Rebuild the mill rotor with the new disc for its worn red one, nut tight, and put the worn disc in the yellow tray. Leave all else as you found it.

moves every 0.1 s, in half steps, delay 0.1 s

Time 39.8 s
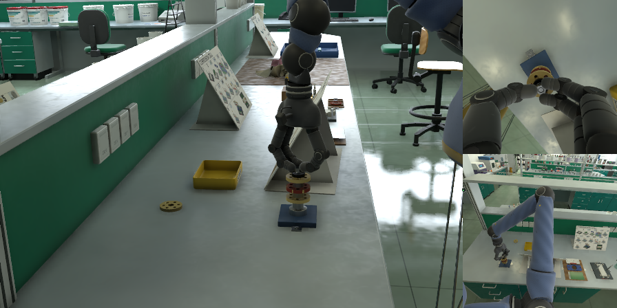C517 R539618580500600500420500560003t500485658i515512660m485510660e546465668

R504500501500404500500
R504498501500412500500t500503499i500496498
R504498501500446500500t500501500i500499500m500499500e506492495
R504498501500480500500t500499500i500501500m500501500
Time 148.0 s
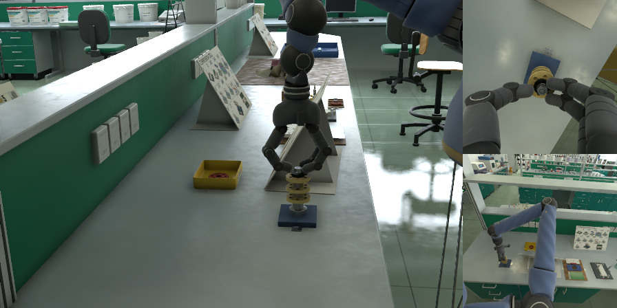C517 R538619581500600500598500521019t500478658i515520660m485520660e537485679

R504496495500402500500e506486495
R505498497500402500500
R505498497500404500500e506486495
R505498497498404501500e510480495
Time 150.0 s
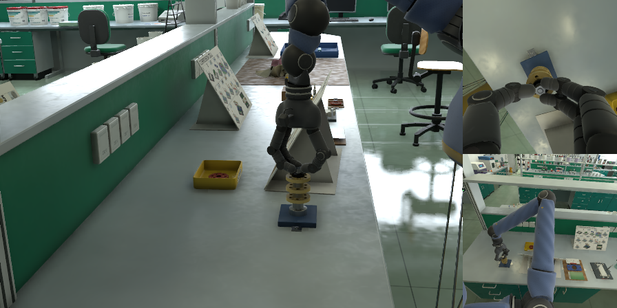C517 R539619581500600500423500564007t500481659i515510660m485510661e542472672

R501498496502596501500t500506497i500499498m500497497
R501498496502598501500t500506497m500495497e489522509
R499498498500598500500i500497499m500494497e492520512
R499498498500596500500t500505498i500497499
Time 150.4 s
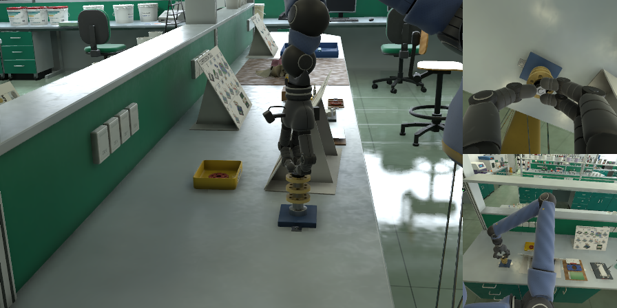C517 R539619580500600500484500599005t500483658i515510659m485511661e540476674

R499496498501596498500
R499496498501598498500e490520512
R498498499500598500500
R500498500502596501500
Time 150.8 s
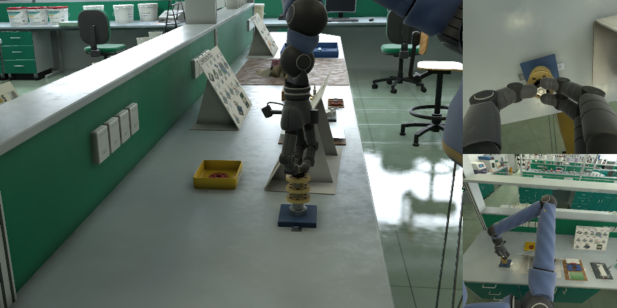C517 R538619580500600500554500584004t500484658i515509660m485512661e538480676

R500498500502596499500e493520510
R500498500501598498500
R500498500500598500500e494520513
R500498500500596500500
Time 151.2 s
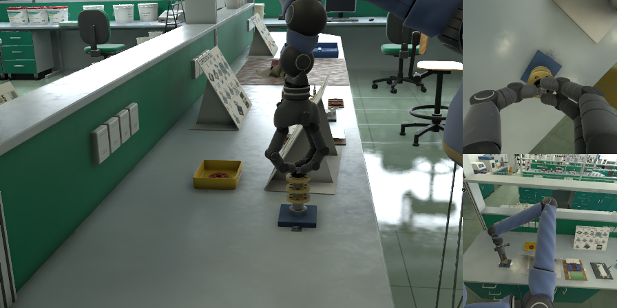C517 R538619581500600500596500527004t500484658i515509660m485512661e537484678

R500498500500596500500
R500498500500598500500e494520513
R501498498502598499500
R501498498501596498500e495518511
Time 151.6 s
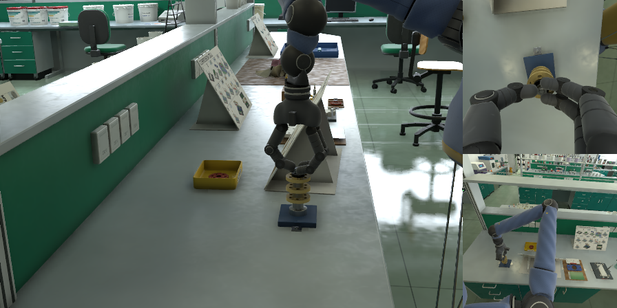C517 R538619581500600500590500456004t500485658i515510660m485512661e536488680

R501498498500596500500
R501498498500598500500
R499498498500598500500e495518509
R499498498500596500500m500492496
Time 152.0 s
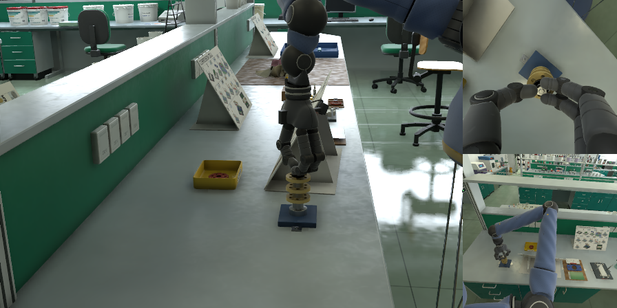C517 R539619581500600500538500407004t500485658i515509660m485512661e534492682

R499498498502596501500
R499498498500598500500e495518509
R498498499500598500500
R498498499500598500500e497516510
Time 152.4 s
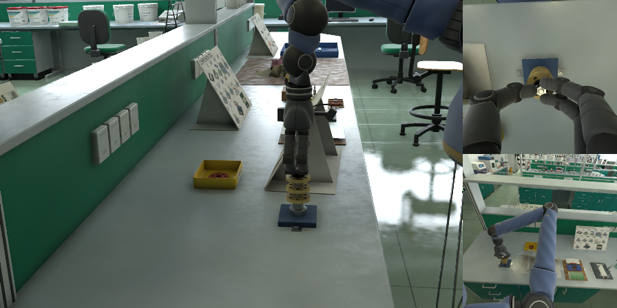C517 R539619581500600500467500406004t500484658i515509660m485511661e533495682

R498498499500598500500
R498498499500592500500t500503499i500499500m500494497
R498496501500562500500t500502500m500498499e498512506
Rt500499500i500501500m500501500
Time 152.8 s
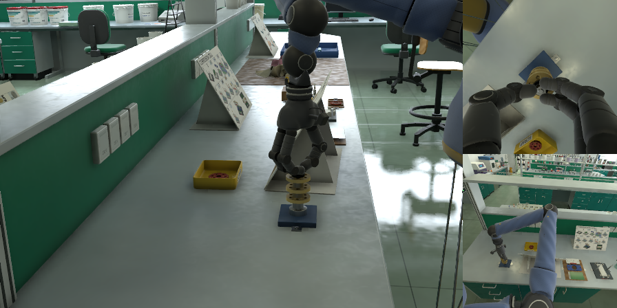C517 R539619581500600500415500448004t500483659i515508660m485511661e532499683

R499496502t500498500i500503500m500503500
Rt500497500i500505500m500504500
R499496502t500496500i500506500m500505500
Rt500494499i500511500m500508499
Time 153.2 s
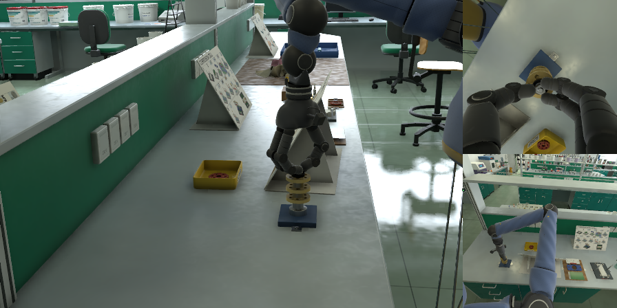C517 R539619581500600500412500452009t500481659i515511660m485514661e532498684

Rt500497499i500511500m500506499
Rt500500499i500510500
R503498497500496500500t500502500i500503500
R502498499500464500500i500499501
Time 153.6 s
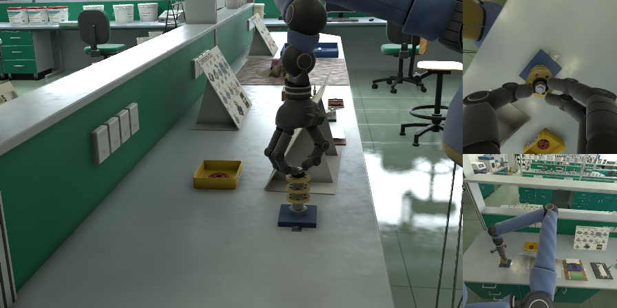C517 R539619581500600500413500451022t500477658i515523660m485520660e532498684

R502498501500428500500e504490501
R502498501500408500500i500498500
R502498499500404500500
R501498498499406502500e505490497
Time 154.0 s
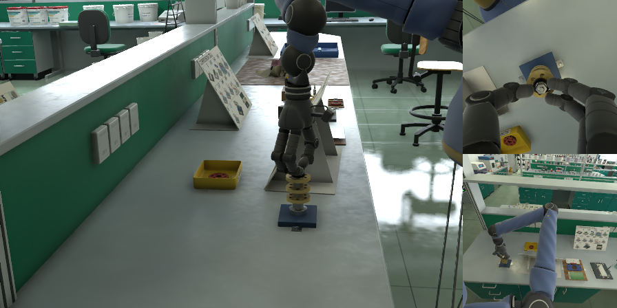C517 R539619581501600500450500414020t500478658i515521660m485520660e533496683

R501496498499406502500i500499500
R500496500500404500500e506484500
R500498500500404500500
R501498498500406500500e505486497
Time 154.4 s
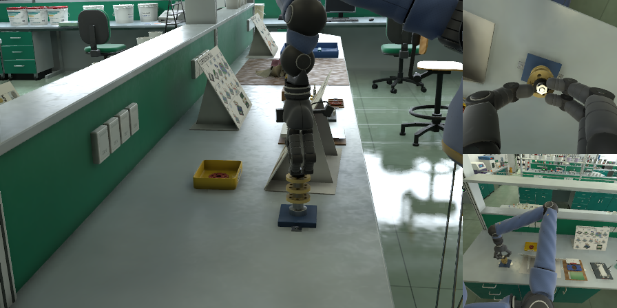C517 R538619582500600500519500402019t500478658i515520660m485520660e534493682

R501498496499406502500
R501496496499406502500
R501498496500406500500e505486497
R501498496500406500500
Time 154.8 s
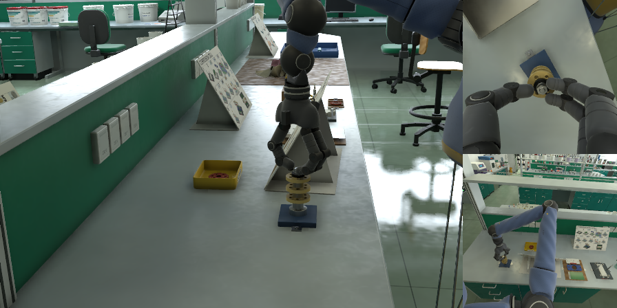C517 R538619581500600500573500431019t500478658i515520660m485520660e535490681

R501496496499406502500
R503496497499404502500e506486495
R503498497500404500500
R503498497500406500500e506484493
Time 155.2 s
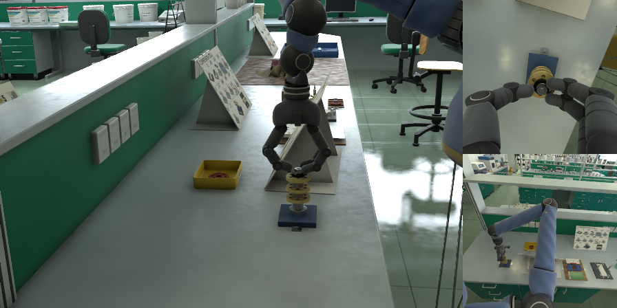C517 R538619581500600500600500505019t500478658i515520660m485520660e536486679

R501498496500406500500
R504496495499404502500e506484495
R505498497499406502500
R504498499500406500500e507484496
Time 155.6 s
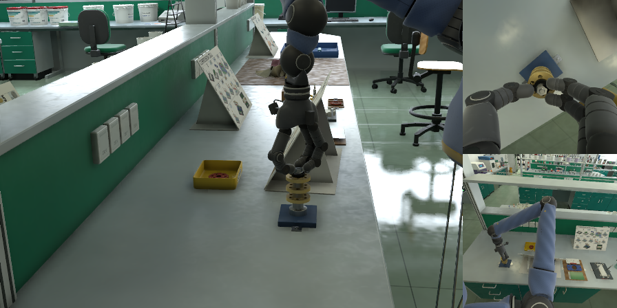C517 R538619580500600500572500569019t500478658i515520660m485520660e538482677

R503498497500406500500
R503496497500406500500e506486495
R505498497500406500500
R505498497498404499500e507484496
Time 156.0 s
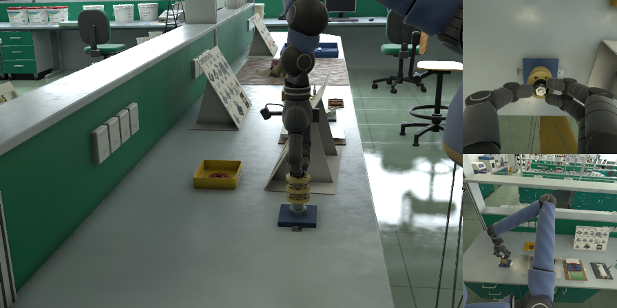C517 R538619580500600500510500599019t500478658i515520660m485520660e539478675

R504498499498404499500
R504496499499406502500
R504498499499406502500e508484494
R504498499500406500500
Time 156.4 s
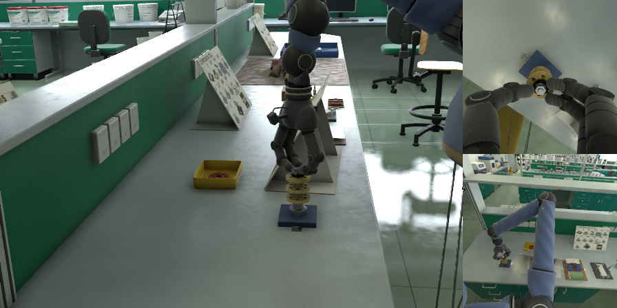C517 R539619580500600500450500587019t500478658i515520660m485520660e541475673

R504498499500412500500t500504500i500496500m500495500
R502498501500444500500i500495500
Rt500504500i500495500m500495500e502498501
R502500499t500503501i500495500m500495500
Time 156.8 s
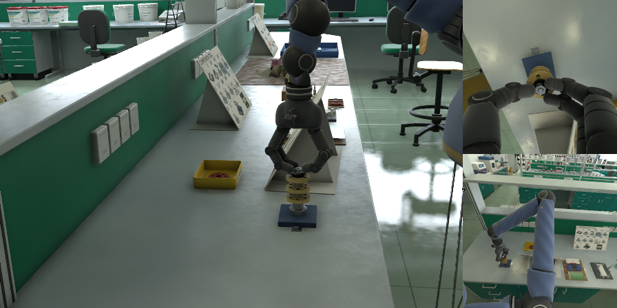C517 R539619581500600500410500543012t500482658i515517660m485517660e542472672

Rt500498500i500495500m500495500
Rt500498500i500495500m500495500
R501498498500506500500i500500499m500494500
R501498498500540500500t500502499i500499499m500499499
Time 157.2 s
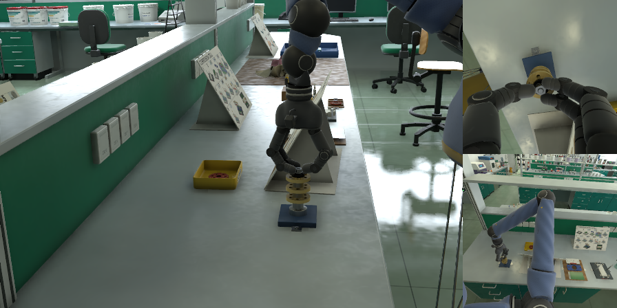C517 R539620581500600500410500543008t500481659i515512661m485512661e542471671

R501498496500578500500t500504498i500498498m500499498e490518512
R501496496500594500500t500506498i500496498m500498498
R501496496502596501500m500497498
R499496498502598501500t500505498i500496498m500495497e491520510
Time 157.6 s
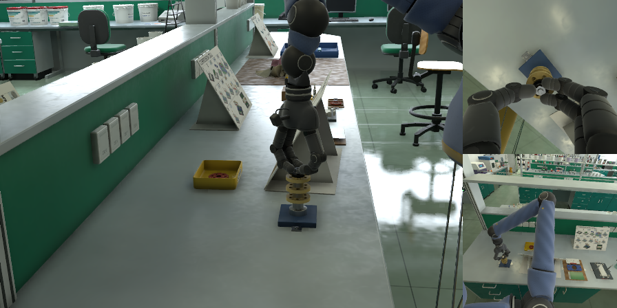C517 R539620580500600500447500585007t500482658i515512660m485511660e541474673

R499496498500598500500t500505498i500495498
R499496498500598500500e492520514
R498496499500598500500
R498496499502598501500e491520508
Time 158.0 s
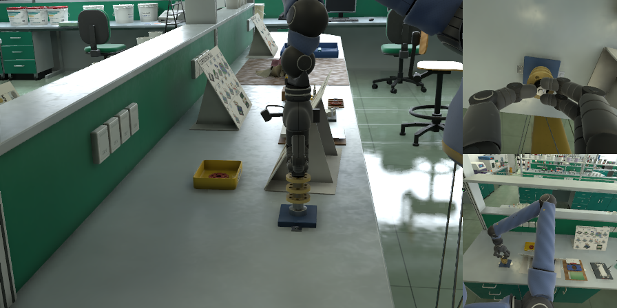C517 R538620580500600500517500598004t500484658i515509659m485511660e539478675

R500496500502596499500
R500496500501596498500e494518513
R500496500500598500500
R500496500500598500500
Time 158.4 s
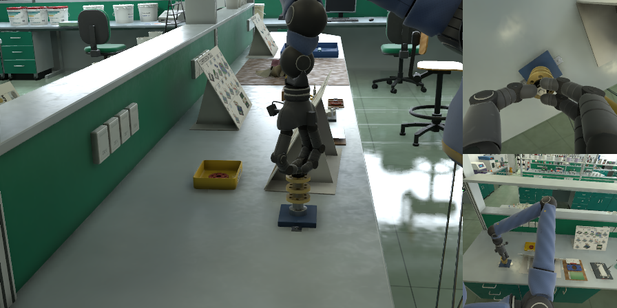C517 R538620580500600500579500562004t500484658i515509659m485512661e538482677

R500498500500598500500e492522512
R500496500502596501500
R500496500502596499500e494516513
R502498501501598498500i500498500
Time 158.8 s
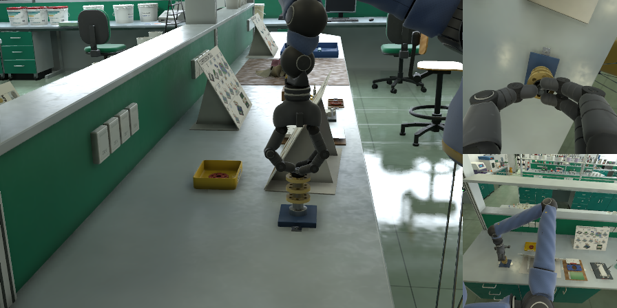C517 R538620581500600500600500494004t500485658i515509659m485512661e536486679

R502498501500598500500t500503499e494520513
R502498501500598500500m500493497
R502498499500598500500e495520511
R501498498501598498500t500503499
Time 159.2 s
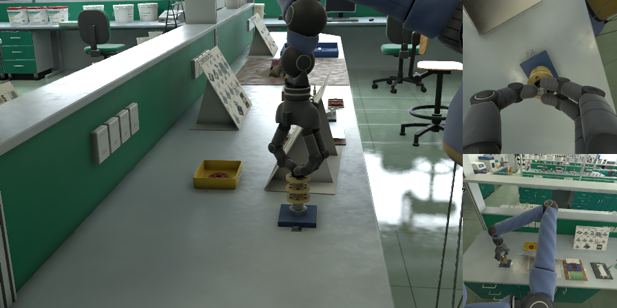C517 R538620581500600500570500428003t500485658i515510660m485513661e535490681

R501498498501598498500e495518509
R501498498500598500500
R501498498502596501500i500498499m500494497
R498496499501564498500t500501500i500499500m500497499
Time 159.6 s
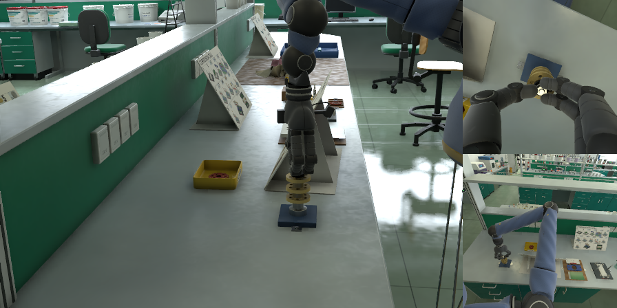C517 R539620581500600500504500400003t500485658i515509660m485512661e534493682

R498496499500526500500t500499500i500501500m500501500
Rt500498500i500502500m500502500
Rt500497500i500504500m500503500
Rt500496500i500505500m500505500
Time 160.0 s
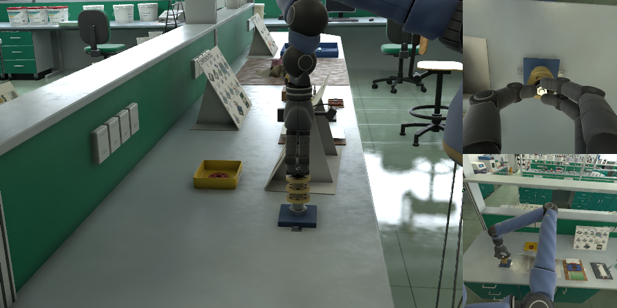C517 R539620582500600500484500401005t500483658i515510660m485513661e533495683

Rt500495500i500511500m500508500
Rt500498500i500512501m500508500
Rt500499500i500512501m500508500
R495494494500498500500i500510502m500508500e503494503
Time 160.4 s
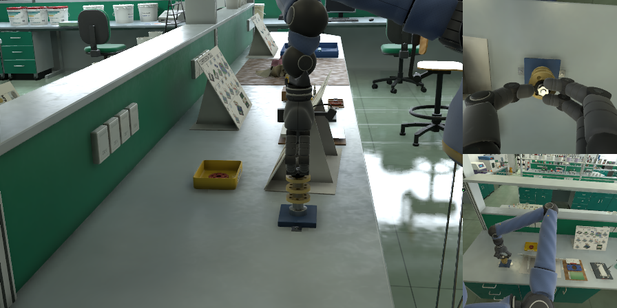C517 R539620582500600500484500401015t500479658i515517658m485516660e533496683

R496494493500468500500i500506502m500508500e504490501
R499496496500430500500i500499501m500501500
R501498496500410500500i500496500m500497500e502492501
R501498496500404500500i500495500e503488497
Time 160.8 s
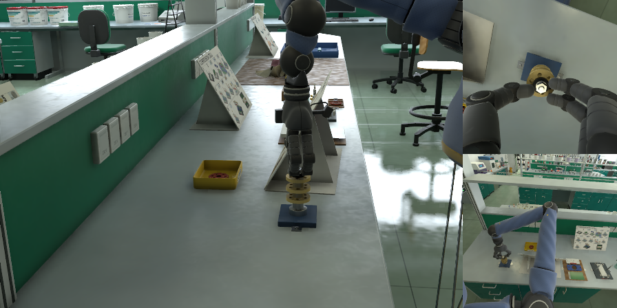C517 R538619581500600500518500402021t500479658i515523660m485523660e534494682

R502498494500402500500e504484493
R502498492500402500500
R502498492499404502500e504486495
R504498493498404501500e506484493
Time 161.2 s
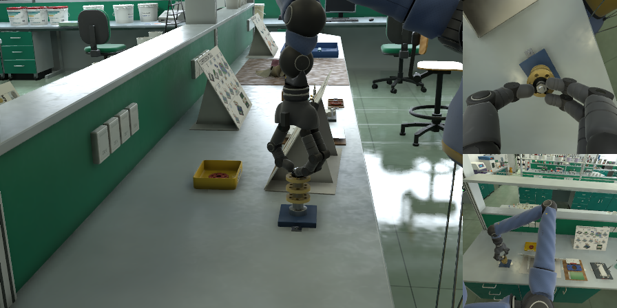C517 R538620580500600500579500439018t500479658i515519660m485520660e534490680

R506498493500402500500e504486493
R508498494500404500500e504488493
R506500493500432500500e503492497
R503502497500470500500
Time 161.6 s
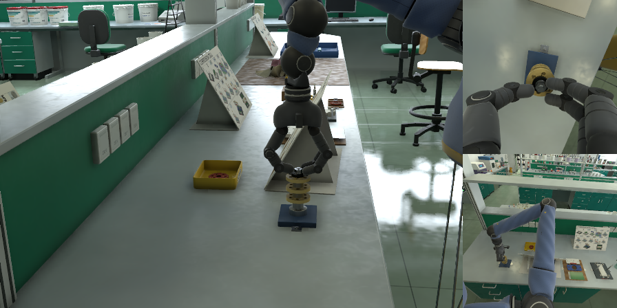C517 R538620579500600500600500504018t500479658i515519660m485519660e536486677

R502502499
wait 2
Rt500503500i500496500m500495500
R502502499
Ri500500501m500495500
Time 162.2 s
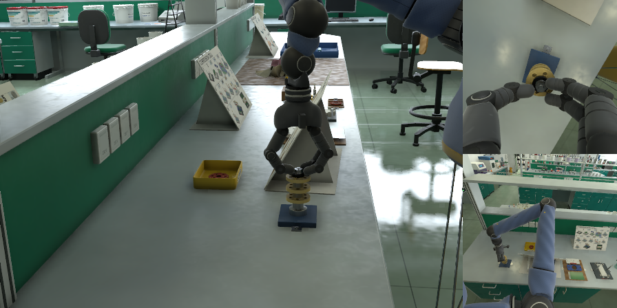C517 R539620579501600500599499511016t500480658i515518660m485519660e536486677

Rt500503500m500495500
Rt500498500m500495500
Rm500495500
Rm500495500
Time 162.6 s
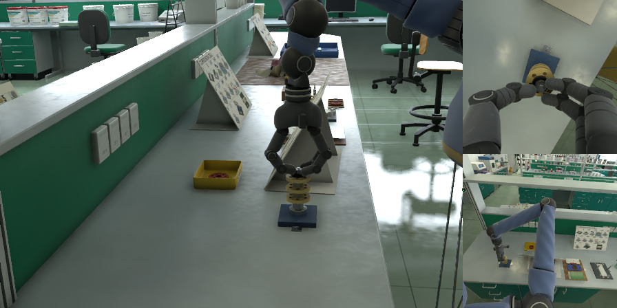C517 R539620579501600500599499511010t500483658i515518660m485512660e536486677

Rt500500501m500500499
Rt500506498i500496499m500497498
Rt500512494i500491496m500493495
Rt500517490i500486493m500488493
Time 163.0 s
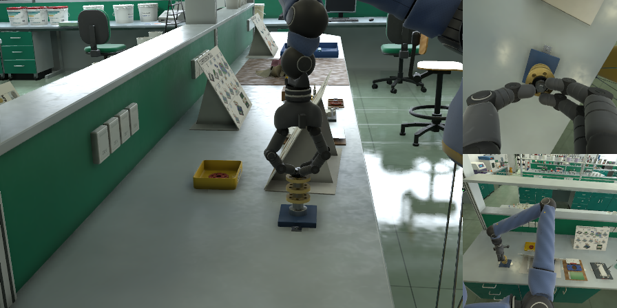C517 R539620579501600500599499511009t500482658i515518659m485509659e536486677

hold
Rt500516491i500484493m500493497
Rt500516491i500484493
Rm500497499
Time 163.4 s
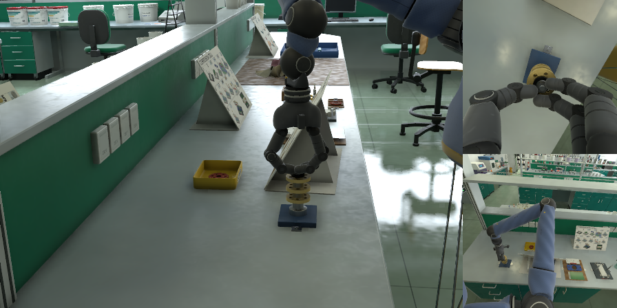C517 R538620579501600500599499511001t500485657i515518659m485499654e536486677

Rt500516491i500483493m500496499
R506502500500512500500
R504502499500546500500
R500502500500578500500t500517490i500483493m500495498e492522512
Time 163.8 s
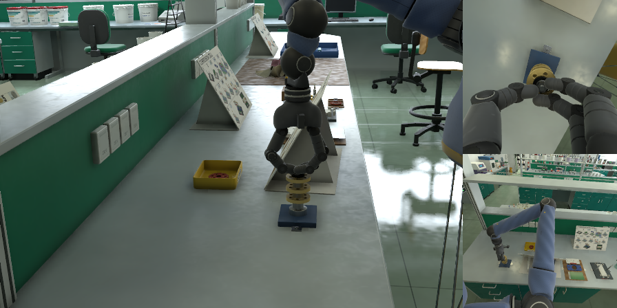C517 R538620579500600500600500503000t500486658i515516660m485499655e536486677

R498502499500594500500
R500502500500584500500e493522510
R501502498500550500500
hold
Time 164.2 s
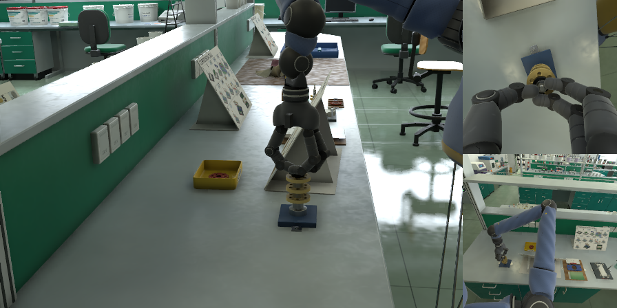C517 R537620580501600500585499448000t500487658i515516660m485498656e535489679

hold
R501502498500544500500
R500502500500586500500e495522511
R499502502502602501500i500482492m500494496
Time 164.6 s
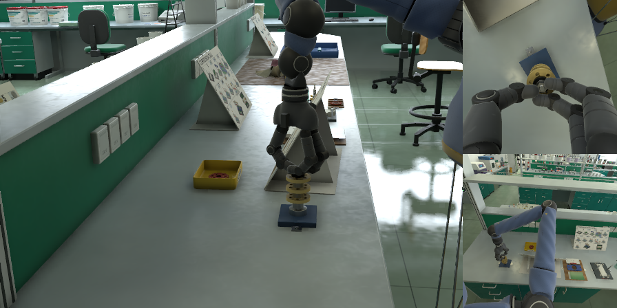C517 R537620580501600500571499430000t500487658i515516660m485498656e534491680

R500502500502596501500
R499502498500562500500e495516509
R499502496499526502500
hold
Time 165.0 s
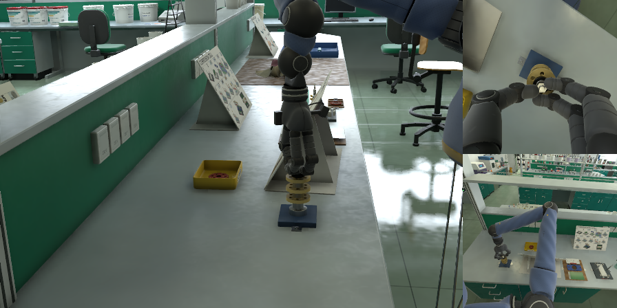C517 R537620581501600500526499403000t500487658i515516660m485498656e534494682

hold
R499502498502540501500
R498502499502576501500
R498502499500584500500e497518512
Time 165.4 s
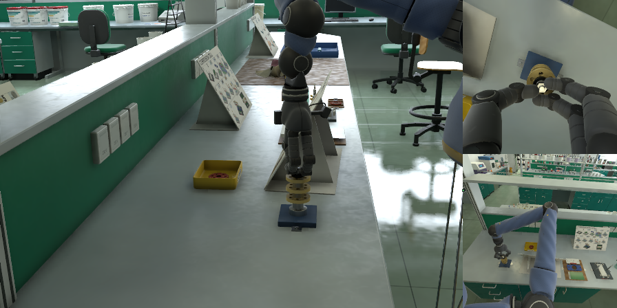C517 R537620581500600500508500400000t500487658i515516660m485498656e533494682

R498502499500578500500
R496502499502570501500
R494502498502560501500
R494502498502538501500
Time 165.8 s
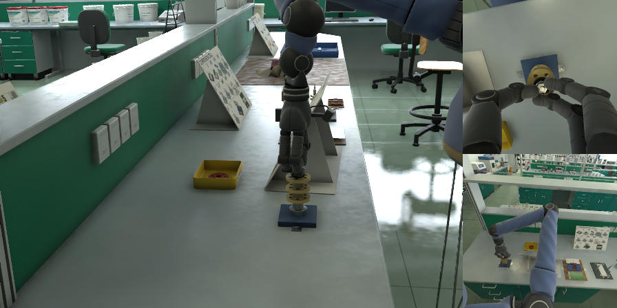C517 R538620582501600500459500409000t500487658i515516660m485498656e533497684

hold
R492502498502510501500
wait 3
R492502498502512501500t500513492i500487494m500496497
R492500498t500505497i500495498m500499499
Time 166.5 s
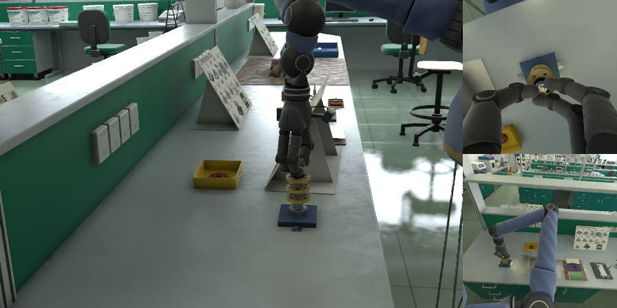C517 R538620582500600499452499412000t500487658i515516660m485498656e533498685

Rt500499500i500501500m500501500
R492498498t500498500i500502500m500502500
Rt500497500i500504500m500504500
Rt500496501i500506501m500505501
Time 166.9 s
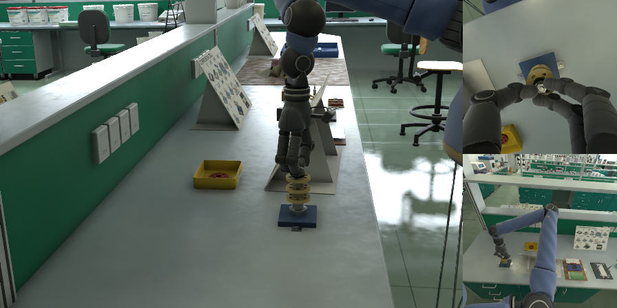C517 R538620582500600499451499413000t500485657i515514659m485498655e532498684

Rt500489501i500514501m500520503
Rt500487502i500517502m500520503
Rt500486503i500520503m500517503
Rt500484504i500522504m500511503
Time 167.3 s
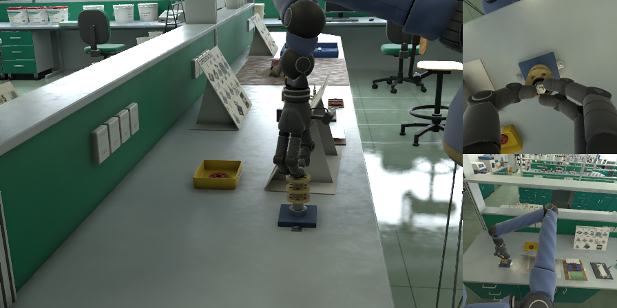C517 R538621581500600500450500413007t500483655i515514656m485512657e532498684

Rt500483506i500525505
Rt500481507i500528505m500502501
Rt500480508i500531506
Rt500478507i500533506
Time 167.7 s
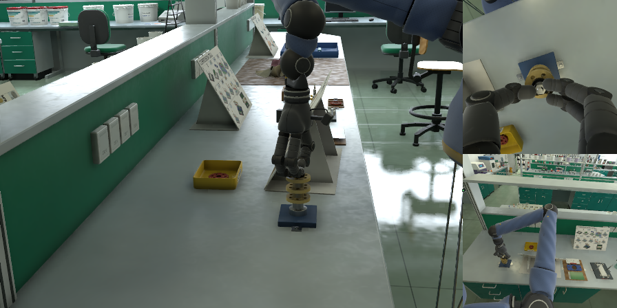C517 R538621581500600500450500413013t500483654i515514656m485522660e532498683

Rt500476508i500536506
Rt500475508i500538506
Rt500473508i500541506
Ri500512502
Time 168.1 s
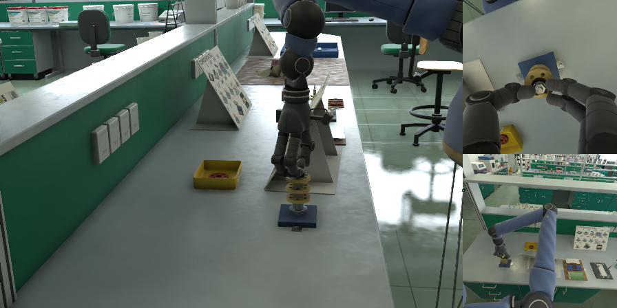C517 R538621581500600500450500413016t500482655i515518656m485522660e532498683

Rt500509498i500482499
Rt500518497i500477499
R504498495t500518497i500478498
R504498495i500487498
